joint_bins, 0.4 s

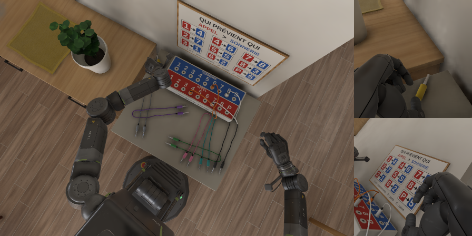R joints 99 46 -123 70 38 52 56, 611 -172 197, 33 72 -60, 25 55 80, 10, tips 17 29 106, 18 65 108, 6 43 74, -10 41 66, -21 39 60. L joints 61 40 -61 68 18 -87 136, 632 442 26, 49 9 -87, 18 -98 0, 12, tips 17 -27 107, 18 -64 108, 6 -44 74, -10 -40 66, -21 -39 60. Torso joints 271. Base. Camera 339 71 1050, 12 10 -99, 64 -77 0

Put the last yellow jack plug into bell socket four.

128 128 128 128 128 128 128 28 128 128 128 128 128 128 128 128 128 128 128 128 128 128 128 136 108 132 95 126 113 139 30 128 128 128 128 128 128 128 128 128 128 128 128 128 128 128 128 128 128 128
